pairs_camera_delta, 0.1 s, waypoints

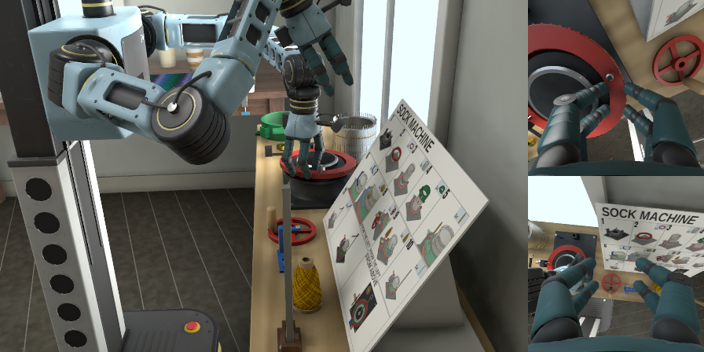R 122 -173 918, 48 77 42, 11 42 -90, 51, tips 19 -34 131, 19 34 131, -19 34 131, -19 -34 131. L 88 -15 1151, 3 91 41, -51 36 -78, 16, tips 19 16 129, 19 -16 130, -19 -15 131, -19 16 130. Base. Camera 1321, -4 -91 -42

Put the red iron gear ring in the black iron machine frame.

R: position x=+0 y=+0 z=+0 rotation rx=-0.1 ry=-0.2 rz=-0.4 grip=+1 thumb thumb_x=+0 thumb_y=+0 thumb_z=+0 index index_x=+0 index_y=+0 index_z=+0 middle middle_x=+0 middle_y=+0 middle_z=+0 ring ring_x=+0 ring_y=+0 ring_z=+0 | L: position x=+0 y=-1 z=+0 rotation rx=+0.0 ry=+0.5 rz=+0.1 grip=+5 thumb thumb_x=+0 thumb_y=+2 thumb_z=+0 index index_x=+0 index_y=-2 index_z=+0 middle middle_x=+0 middle_y=-2 middle_z=+0 ring ring_x=+0 ring_y=+2 ring_z=+0 | base forward=+0 left=+0 turn_left=+0.0
